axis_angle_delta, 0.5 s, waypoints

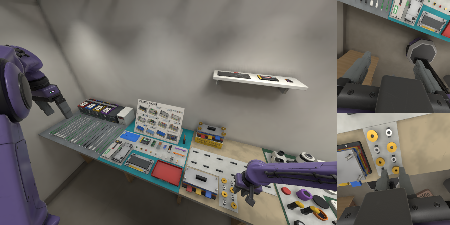R 419 -285 102, 0 0 -100, -14 -99 0, 24. L 416 569 468, 0 0 -100, 0 -100 0, 94. Base. Camera 135 18 766, 78 17 -60, 21 -98 0

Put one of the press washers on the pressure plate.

right position: 0.0 -0.1 -8.3; rotation: -0.21 -0.98 -0.07 0.4
left position: 0.0 0.0 0.0; rotation: 0.47 -0.79 0.39 0.1
base: 0.0 0.0 0.0
